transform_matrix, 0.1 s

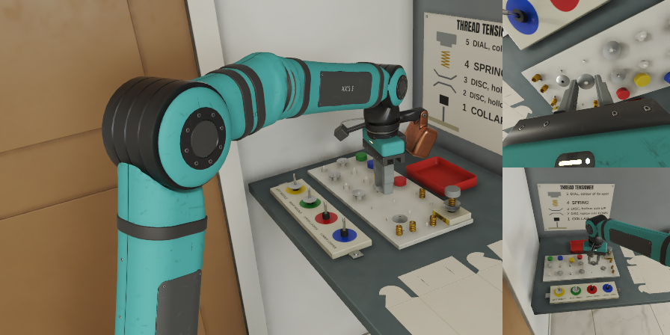R 678 378 67, 1 0 -100, 16 99 0, 31. Camera 163 -444 600, 24 87 -43, 94 -32 -14
matrix: -0.987 0.160 0.005 0.678 0.160 0.987 -0.002 0.378 -0.005 -0.001 -1.000 0.067; gripper: 0.031

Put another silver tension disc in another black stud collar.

matrix: -0.987 0.160 0.001 0.607 0.160 0.987 -0.001 0.388 -0.001 -0.001 -1.000 0.080; gripper: 0.025
